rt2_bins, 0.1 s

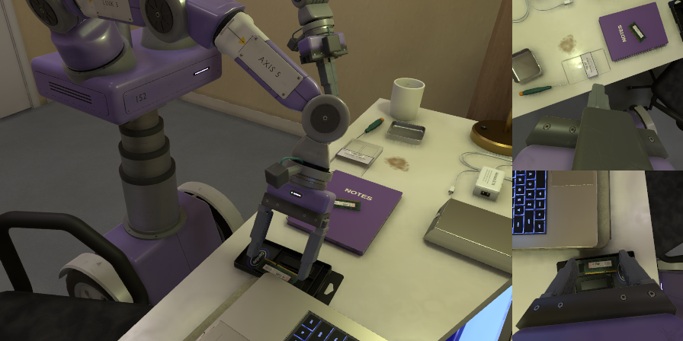R 622 -300 42, -2 -50 -86, -100 -7 6, 75. L 499 124 144, 44 -24 -86, -48 -88 0, 0. Camera 853 -722 512, -46 71 -54, 83 55 1

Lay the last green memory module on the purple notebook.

0 128 128 125 128 128 125 52 128 128 128 128 128 128 254
